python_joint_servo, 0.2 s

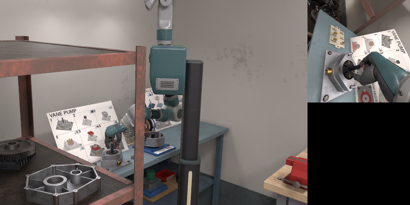R joints -15 17 -52 127 -38 -78 31, 300 -6 92, 16 -25 -95, 96 28 8, 7, tips 15 31 124, 15 61 125, 7 44 66, -10 40 59, -22 41 54. Torso joints 898. Base. Camera 49 1605 706, 3 -97 -23, -100 -3 3
arm.servo_j([-0.269, 0.302, -0.900, 2.210, -0.667, -1.356, 0.545])
arm.gripper.move(0.007)
arm.move_thumb(0.015, 0.031, 0.124)
arm.move_index(0.015, 0.061, 0.125)
arm.move_middle(0.007, 0.044, 0.066)
arm.move_ring(-0.010, 0.040, 0.059)
arm.move_little(-0.022, 0.041, 0.054)
torso.move(0.898)
base.move(0.000, 0.000, 0.000)

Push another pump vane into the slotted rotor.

arm.servo_j([-0.208, 0.277, -0.895, 2.247, -0.599, -1.406, 0.443])
arm.move_thumb(0.014, 0.031, 0.124)
arm.move_index(0.015, 0.062, 0.125)
arm.move_middle(0.006, 0.043, 0.073)
arm.move_ring(-0.011, 0.040, 0.062)
arm.move_little(-0.021, 0.039, 0.058)
